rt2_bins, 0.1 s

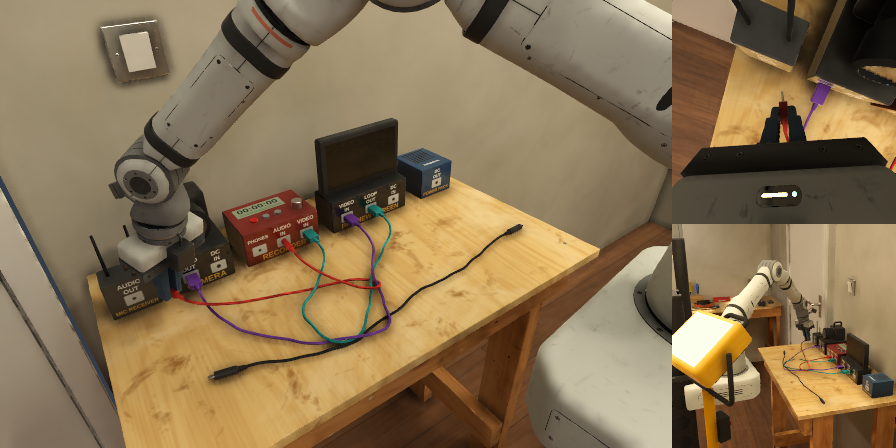R 619 425 69, 25 8 -97, 34 -94 1, 10. Base. Camera 36 528 500, 68 -50 -53, -62 -78 -6

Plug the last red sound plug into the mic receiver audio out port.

0 131 138 124 128 127 107 255 128 128 128
